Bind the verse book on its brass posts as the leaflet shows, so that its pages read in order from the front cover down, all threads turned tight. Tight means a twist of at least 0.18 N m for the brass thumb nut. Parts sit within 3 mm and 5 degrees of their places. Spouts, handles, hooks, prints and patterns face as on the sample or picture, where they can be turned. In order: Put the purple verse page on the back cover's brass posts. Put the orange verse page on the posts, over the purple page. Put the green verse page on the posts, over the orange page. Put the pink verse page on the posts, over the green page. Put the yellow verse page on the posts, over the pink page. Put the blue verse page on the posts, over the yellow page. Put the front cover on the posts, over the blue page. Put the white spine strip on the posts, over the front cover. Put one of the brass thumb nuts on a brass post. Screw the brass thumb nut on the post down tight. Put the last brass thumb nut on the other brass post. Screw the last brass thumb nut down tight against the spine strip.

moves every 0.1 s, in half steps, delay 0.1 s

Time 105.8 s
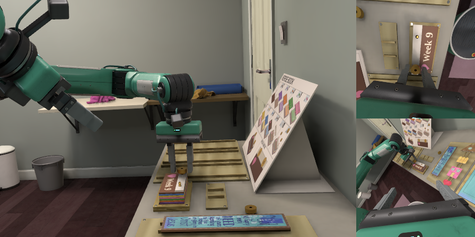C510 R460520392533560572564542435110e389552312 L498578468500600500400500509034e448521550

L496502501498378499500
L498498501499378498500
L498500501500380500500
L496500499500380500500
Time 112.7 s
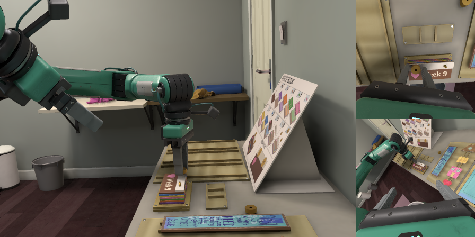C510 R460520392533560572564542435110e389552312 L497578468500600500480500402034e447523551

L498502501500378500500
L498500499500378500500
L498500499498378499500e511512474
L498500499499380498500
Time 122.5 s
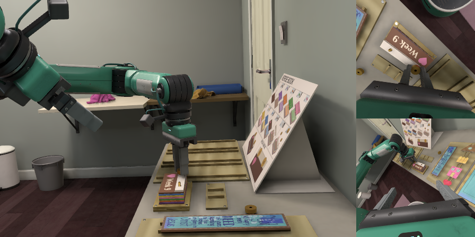C510 R460520392533560572564542435110e389552312 L497578468500600500479500598025e448519551

L498504499502622501500e513496477
L498504499502622499500
L498504499502614499510
L498502499502574501509
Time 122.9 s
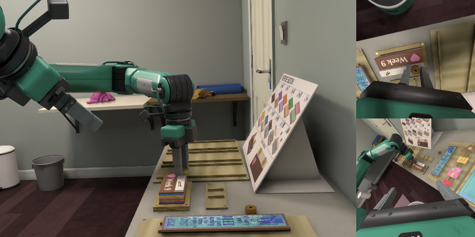C510 R460520392533560572564542435110e389552312 L497578468500600500554500584025e448517551

hold
L498498501500504500500
hold
hold
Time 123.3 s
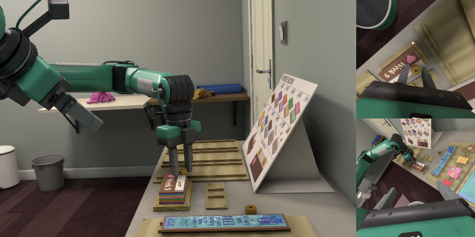C510 R460520392533560572564542435110e389552312 L498578468500600500578500562034e448517551

L496500499
hold
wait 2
L498500501500452500500
L498500501500402500500
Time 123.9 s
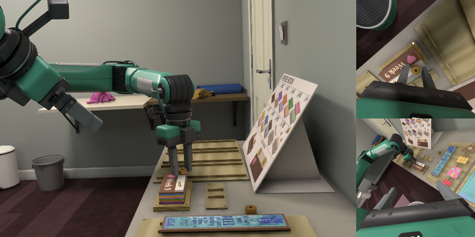C510 R460520392533560572564542435110e389552312 L497578468500600500569500572034e448517551

L498500501500382500500
L498502499499382498500
L498500499499382498500
L496500499498382499500
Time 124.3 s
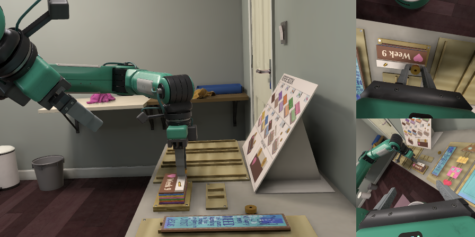C510 R460520392533560572564542435110e389552312 L498578468500600500489500599034e448519551

L496500499500380500500e514506473
L498502499500380500500
L498500499498382499500
L496500501498382499500
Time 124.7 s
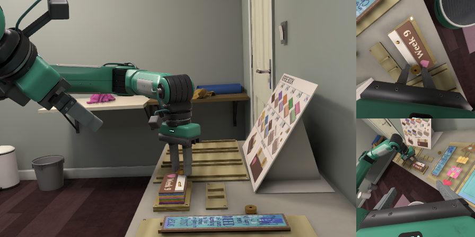C510 R460520392533560572564542435110e389552312 L498578468500600500416500555034e448519551

L496500501498382499500
L498500501500382500500
L498500501500380500500
L498500499498380499500
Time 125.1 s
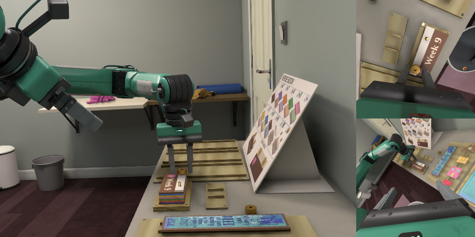C510 R460520392533560572564542435110e389552312 L497578468500600500404500471034e448521551

L498500499498382499500
L496500499500382500500
L496500499500382500500e511512474
L498500499500382500500
